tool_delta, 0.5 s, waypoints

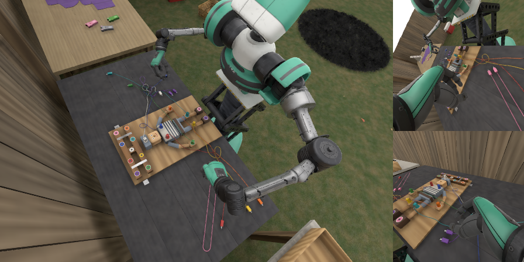R -79 821 765, 45 78 -43, -68 -1 -73, 9, tips 21 30 125, 21 63 126, 5 45 117, -9 33 67, -20 34 60. L 136 706 176, -21 98 -1, 4 0 -100, 9, tips 21 -30 124, 21 -63 125, 5 -44 116, -9 -33 67, -20 -34 60. Base. Camera 928, 11 88 46, 99 -12 0

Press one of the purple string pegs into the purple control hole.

R481500523500500500499t500500500i500500500m500500500r500500500l501500500 L500500500500500500501t500500500i500500500m500500500r500500501l501500500 B500500500
